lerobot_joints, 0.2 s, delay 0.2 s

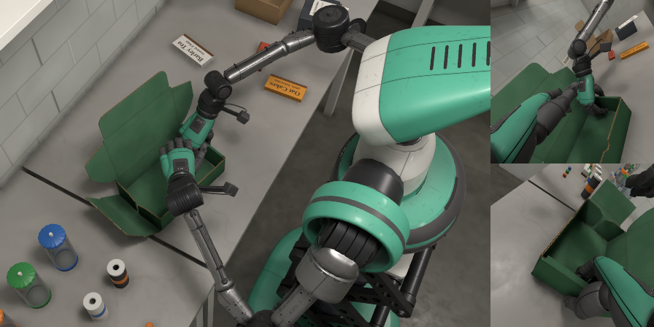R joints 76 30 -91 87 87 -51 -23, 479 -2 21, -4 -12 -99, 23 97 -13, 5, tips 15 37 124, 20 56 124, 4 57 123, -12 59 121, -27 56 109. L joints 14 41 -8 124 68 -66 -23, 447 137 154, 20 -23 -95, -55 78 -31, 0, tips 65 -96 80, 24 -80 105, 5 -84 111, -13 -78 105, -32 -69 91. Torso joints 284. Base. Camera 70 706 1321, 19 -48 -85, -89 -46 6
{"right_j1.pos": 76.1, "right_j2.pos": 30.0, "right_j3.pos": -91.2, "right_j4.pos": 86.7, "right_j5.pos": 86.7, "right_j6.pos": -51.1, "right_j7.pos": -23.5, "right_grip.pos": 5, "right_thumb_x.pos": 15.2, "right_thumb_y.pos": 36.6, "right_thumb_z.pos": 123.6, "right_index_x.pos": 20.2, "right_index_y.pos": 56.2, "right_index_z.pos": 124.0, "right_middle_x.pos": 4.0, "right_middle_y.pos": 56.6, "right_middle_z.pos": 122.9, "right_ring_x.pos": -12.2, "right_ring_y.pos": 58.9, "right_ring_z.pos": 121.2, "right_little_x.pos": -27.5, "right_little_y.pos": 55.6, "right_little_z.pos": 109.2, "left_j1.pos": 13.8, "left_j2.pos": 41.0, "left_j3.pos": -8.2, "left_j4.pos": 124.5, "left_j5.pos": 68.1, "left_j6.pos": -66.5, "left_j7.pos": -22.6, "left_grip.pos": 0, "left_thumb_x.pos": 64.8, "left_thumb_y.pos": -95.7, "left_thumb_z.pos": 79.7, "left_index_x.pos": 23.5, "left_index_y.pos": -80.2, "left_index_z.pos": 104.8, "left_middle_x.pos": 5.2, "left_middle_y.pos": -84.2, "left_middle_z.pos": 111.1, "left_ring_x.pos": -12.8, "left_ring_y.pos": -78.4, "left_ring_z.pos": 105.4, "left_little_x.pos": -31.7, "left_little_y.pos": -68.9, "left_little_z.pos": 90.8, "t1.pos": 284.5, "forward.pos": 0.0, "left.pos": 0.0, "turn_left.pos": 0.0}

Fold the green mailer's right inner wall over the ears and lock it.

{"right_j1.pos": 75.8, "right_j2.pos": 29.8, "right_j3.pos": -91.2, "right_j4.pos": 86.1, "right_j5.pos": 86.8, "right_j6.pos": -50.9, "right_j7.pos": -24.0, "right_grip.pos": 0, "right_thumb_x.pos": 14.5, "right_thumb_y.pos": 48.5, "right_thumb_z.pos": 119.7, "right_index_x.pos": 20.5, "right_index_y.pos": 50.1, "right_index_z.pos": 122.1, "right_middle_x.pos": 4.1, "right_middle_y.pos": 53.5, "right_middle_z.pos": 121.5, "right_ring_x.pos": -12.1, "right_ring_y.pos": 59.2, "right_ring_z.pos": 120.9, "right_little_x.pos": -27.4, "right_little_y.pos": 56.0, "right_little_z.pos": 109.2, "left_j1.pos": 9.9, "left_j2.pos": 28.0, "left_j3.pos": -21.9, "left_j4.pos": 134.3, "left_j5.pos": 27.8, "left_j6.pos": -67.1, "left_j7.pos": 5.7, "left_grip.pos": 0, "left_thumb_x.pos": 64.8, "left_thumb_y.pos": -95.7, "left_thumb_z.pos": 79.7, "left_index_x.pos": 23.5, "left_index_y.pos": -80.2, "left_index_z.pos": 104.7, "left_middle_x.pos": 5.2, "left_middle_y.pos": -84.1, "left_middle_z.pos": 111.0, "left_ring_x.pos": -12.7, "left_ring_y.pos": -78.5, "left_ring_z.pos": 105.4, "left_little_x.pos": -31.6, "left_little_y.pos": -69.8, "left_little_z.pos": 91.6, "t1.pos": 284.2, "forward.pos": 0.0, "left.pos": 0.0, "turn_left.pos": 0.0}
